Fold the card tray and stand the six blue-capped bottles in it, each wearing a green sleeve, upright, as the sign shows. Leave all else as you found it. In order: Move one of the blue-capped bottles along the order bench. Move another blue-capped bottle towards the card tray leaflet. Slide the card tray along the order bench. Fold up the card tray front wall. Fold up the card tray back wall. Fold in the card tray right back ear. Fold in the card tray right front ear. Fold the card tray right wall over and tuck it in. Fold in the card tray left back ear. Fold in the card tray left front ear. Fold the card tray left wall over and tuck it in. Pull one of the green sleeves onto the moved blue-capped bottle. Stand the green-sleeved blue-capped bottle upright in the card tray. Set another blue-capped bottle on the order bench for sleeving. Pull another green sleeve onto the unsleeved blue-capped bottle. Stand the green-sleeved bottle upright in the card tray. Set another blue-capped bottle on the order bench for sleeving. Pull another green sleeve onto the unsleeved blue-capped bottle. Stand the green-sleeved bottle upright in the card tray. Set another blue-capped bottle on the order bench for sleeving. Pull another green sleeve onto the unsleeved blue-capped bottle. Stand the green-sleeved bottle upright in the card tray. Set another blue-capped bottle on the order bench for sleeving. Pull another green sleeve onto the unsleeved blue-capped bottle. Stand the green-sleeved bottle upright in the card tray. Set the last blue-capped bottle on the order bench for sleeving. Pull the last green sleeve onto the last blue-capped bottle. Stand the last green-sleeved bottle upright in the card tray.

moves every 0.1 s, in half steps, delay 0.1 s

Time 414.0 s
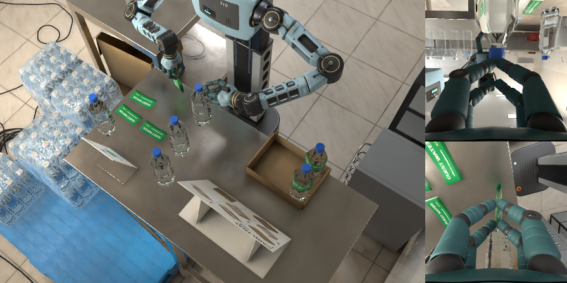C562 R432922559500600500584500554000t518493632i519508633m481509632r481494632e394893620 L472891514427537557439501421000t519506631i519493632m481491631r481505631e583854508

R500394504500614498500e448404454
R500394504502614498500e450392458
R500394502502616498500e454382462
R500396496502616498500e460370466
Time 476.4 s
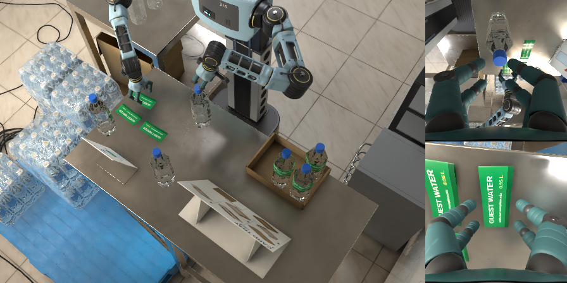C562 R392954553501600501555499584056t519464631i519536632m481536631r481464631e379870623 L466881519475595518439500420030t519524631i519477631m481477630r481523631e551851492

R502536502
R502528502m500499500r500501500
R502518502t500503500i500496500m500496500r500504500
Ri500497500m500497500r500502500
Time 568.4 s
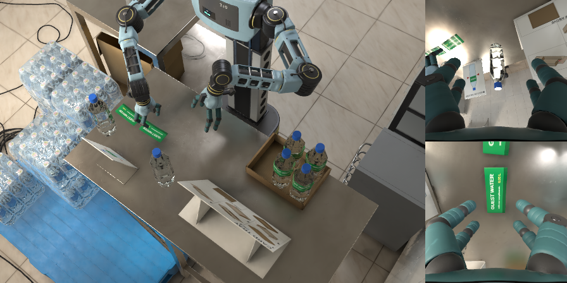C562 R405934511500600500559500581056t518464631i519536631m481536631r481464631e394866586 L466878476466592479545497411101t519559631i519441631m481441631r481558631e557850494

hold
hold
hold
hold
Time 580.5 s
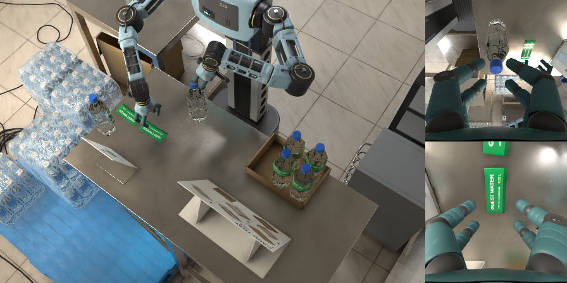C562 R405934511500600500559500581056t518464631i519536631m481536631r481464631e394865586 L467881519475595519440500420028t519522631i519477631m481478631r481522631e552847492

R500504502 L500498502
R500530502
R502560502
R504586502
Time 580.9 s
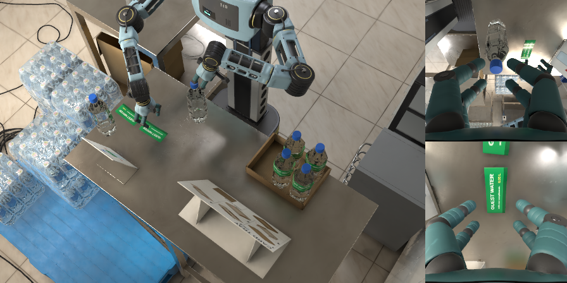C562 R405935511500600500559500581056t518464631i519536631m481536631r481464631e395866586 L467881519475595519439500420030t519523631i519477631m481477631r481523631e552847492

R504596502
R504596502
R500590502
R500572504
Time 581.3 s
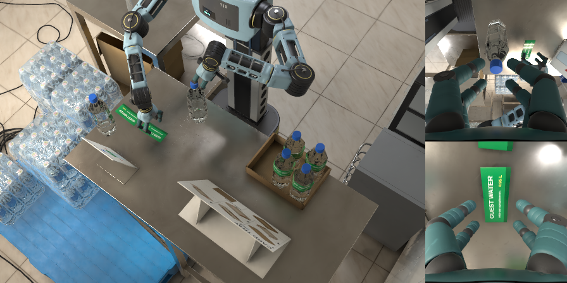C562 R406949510500600501559499581056t518464631i519536631m481536631r481464631e399872584 L467881519475595519439500420030t519523631i519477631m481477631r481523631e552847492

R500552504
R500536504
R502526504i500499500r500501500
R500518504t500503500i500496500m500496500r500504500
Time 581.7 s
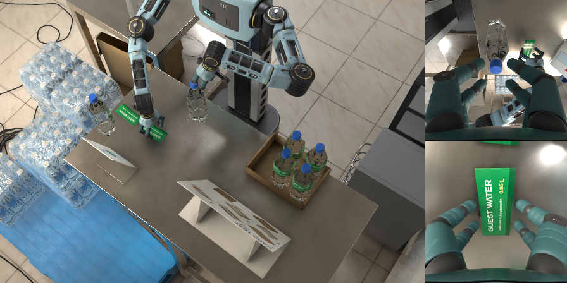C562 R406959510500600501559500581056t518464631i519536631m481536631r481464631e404877582 L467881519475595519439500420030t519523631i519477631m481477631r481523631e552847492

Ri500497500m500497500r500503500
Ri500496500m500496500r500503500
R504500506t501500500i500499500m500499500r500501500
R518498524t500501500
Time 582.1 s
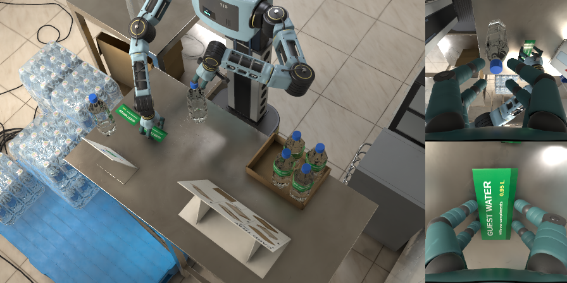C562 R406961511500600500559500581051t518466631i519533631m481533631r481467631e405878582 L467881519475595519439500420030t519523631i519477631m481477631r481523631e552847492

R534498546
R546498564m500501500e450500548
R554500572e452498550
R556500576
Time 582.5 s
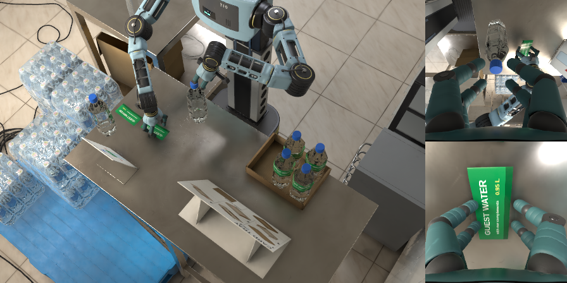C562 R410961515499600500559500581050t518467631i519533631m481532631r481467631e400878587 L467881519475595519439500420030t519523631i519477631m481477631r481523631e552847492

R558500576500502498500
R558500576
R558500576
R558500576
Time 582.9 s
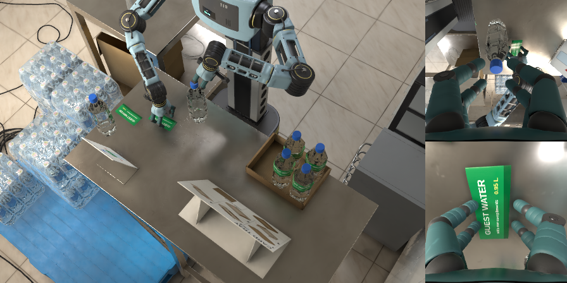C562 R419961528499600499560501580049t518467631i519532631m481533631r481467631e392878596 L467881519475595519439500420030t519523631i519477631m481477631r481523631e552847492

R558500576
R558500576502502498500i500501500
R558500576
R556500576
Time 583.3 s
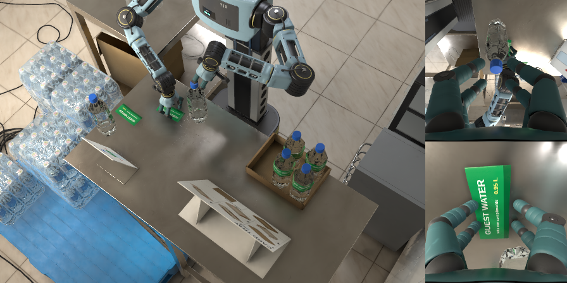C562 R428961539500600499560501580049t518467631i519533631m481533631r481467631e390879601 L467881519475595519439500420030t519523631i519477631m481477631r481523631e552847492

R558500576e492504522
R556500576
R556500572500502500500
R544500558
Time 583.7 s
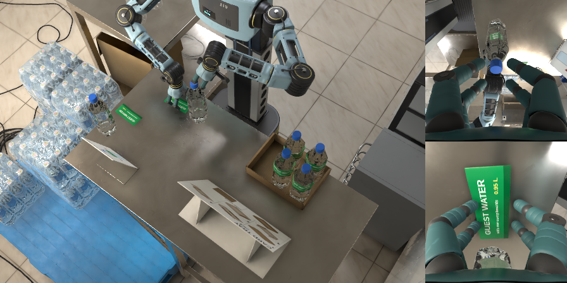C562 R435961549500600499560501580050t518467631i519533631m481533631r481467631e389880604 L467881519475595519439500420030t519523631i519477631m481477631r481523631e552847492

R532500542500506500500
R520500524502536500500
R510500512502568500500
R504500506500596500500
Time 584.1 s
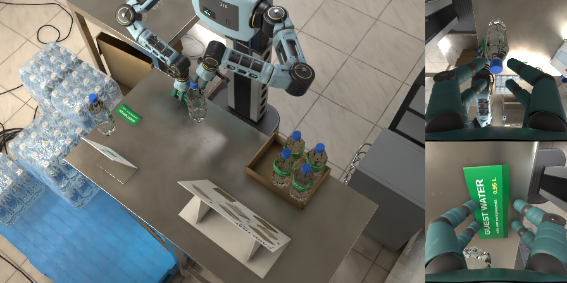C562 R441961557500600500567501574050t518467631i519533631m481533631r481467631e389882607 L467881519475595519439500420030t519523631i519477631m481477631r481523631e552847492

R502500504500610500500
R500498504500616500500
R500498502500618500500
R500500502500618500500
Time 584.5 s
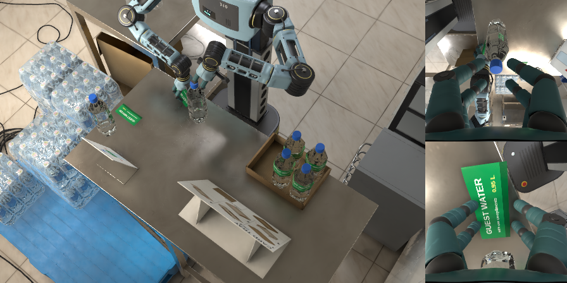C562 R442961557500600500597500526050t518467631i519533631m481533631r481467631e390887611 L467881519475595519439500420030t519523631i519477631m481477631r481523631e552847492

R500500502498618500500
R500500502498616500500
R498500504498612500500
R484500514500584500500
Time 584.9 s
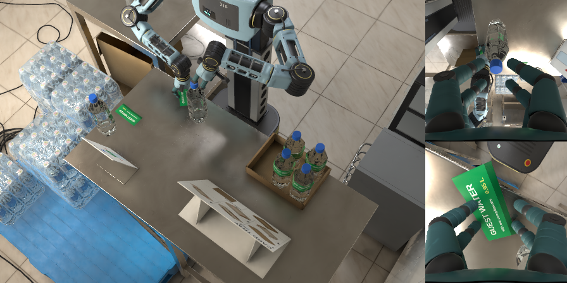C562 R442961557500600500596500471050t518467631i519533631m481533631r481467631e392891613 L467881519475595519439500420030t519523631i519477631m481477631r481523631e552847492

R470500526500552500500e486496536
R456500536500526500500
R452500540500512500500
R464500532500506500500
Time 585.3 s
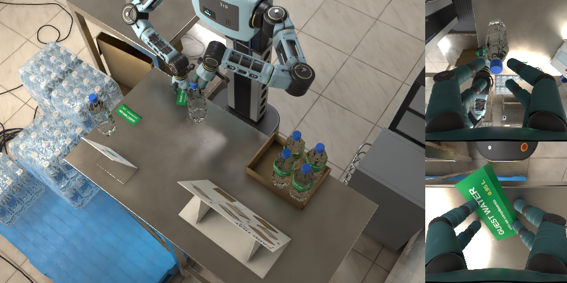C562 R438961560500600500579500438050t518467631i519533631m481533631r481467631e391892619 L467881519475595519439500420030t519523631i519477631m481477631r481523631e552847492

R478496520t500498500i500502500m500502500r500498500
R492478510
R498458504r500498500
R500442502
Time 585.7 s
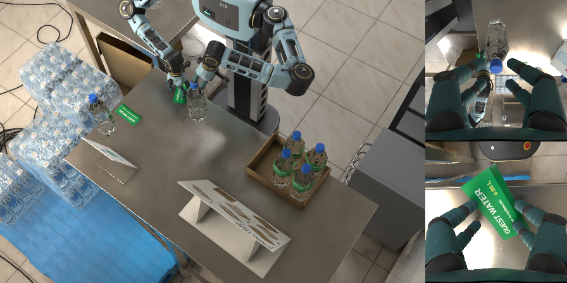C562 R433960564500600500577500436052t518466631i519534631m481534631r481466631e389889623 L466881519475595519439500420030t519523631i519477631m481477631r481523631e552847492

R502436502500492500500t500505500i500495500m500495500r500505500
R506440510500456500500
R512450518500412500500t500505500
R518458524500376500500t500501500i500498500m500498500r500502500
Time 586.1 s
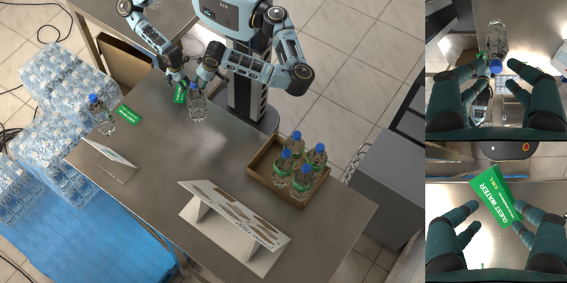C562 R434951564500600500580500440047t518469631i519532631m481532631r481469631e387886624 L467881519475595519439500420030t519523631i519477631m481477631r481523631e552847492

R522462526500360500500t500502500i500497500m500497500r500503500
R522462528500354500500
R522464528500352502500t500502500i500497500m500497500r500503500
R522464528502350502500i500497500m500497500r500503500
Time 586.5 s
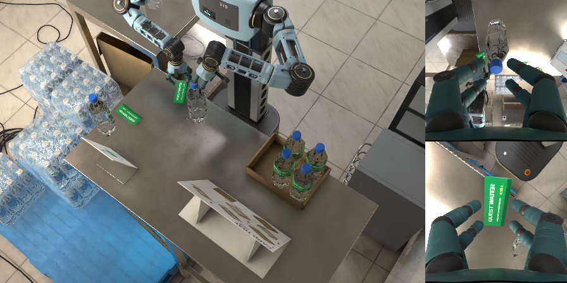C562 R437944568500600499599500514041t518472631i519528631m481529631r481472631e383880622 L467881519475595519439500420030t519523631i519477631m481477631r481523631e552847492

R520466528502356502500i500500501m500500501r500499500e484460480
R516474520502394500500i500501500m500501500r500499500
R510484514502438500500m500501500
hold
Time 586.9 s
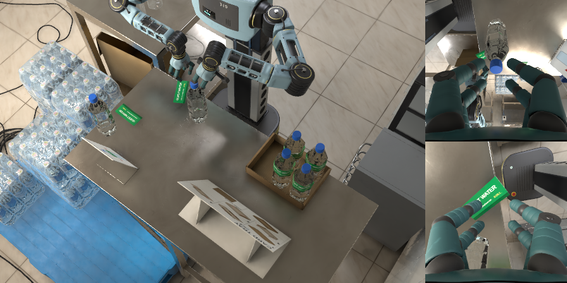C562 R439939571500600499570501572039t518472631i519527631m481528631r481473631e381876620 L467881519475595519439500420030t519523631i519477631m481477631r481523631e552847492

hold
hold
hold
hold
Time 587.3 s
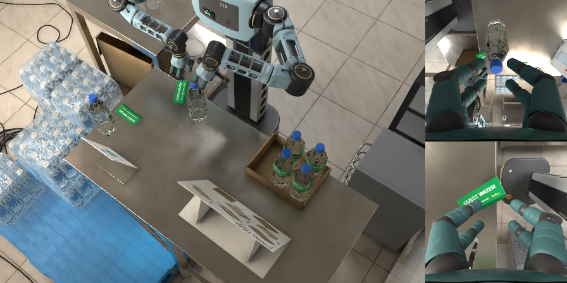C562 R440939572500600500561500579040t518472631i519528631m481528631r481472631e381875619 L467881519475595519439500420030t519523631i519477631m481477631r481523631e552847492

hold
hold
hold
hold
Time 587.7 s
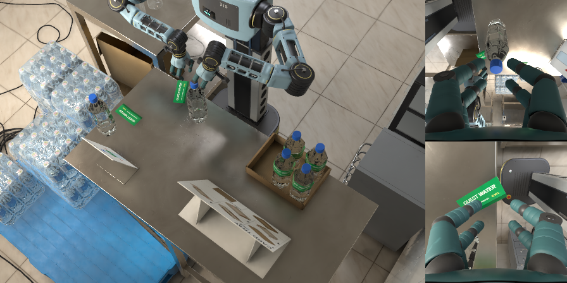C562 R440939572500600500561500579040t518472631i519528631m481528631r481472631e381875619 L467881519475595519439500420030t519523631i519477631m481477631r481523631e552847492

hold
hold
hold
hold
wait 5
